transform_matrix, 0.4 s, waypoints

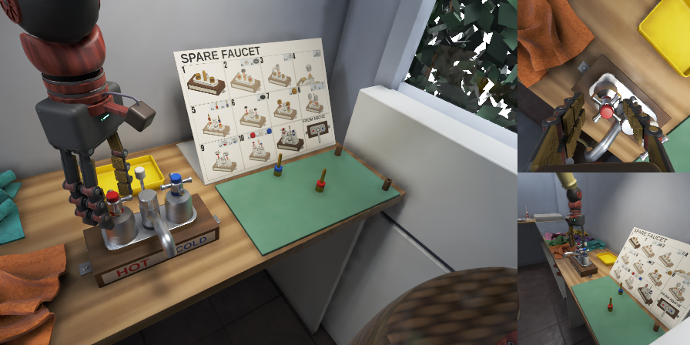R 437 386 999, 0 0 -100, 91 -41 0, 58. Camera 57 256 1350, 76 -20 -62, -19 -98 9
matrix: 0.414 0.910 0.003 0.437 0.910 -0.414 0.001 0.386 0.002 0.002 -1.000 0.999; gripper: 0.058

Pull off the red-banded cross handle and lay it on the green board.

matrix: 0.414 0.910 0.003 0.437 0.910 -0.414 0.000 0.387 0.001 0.002 -1.000 0.999; gripper: 0.023
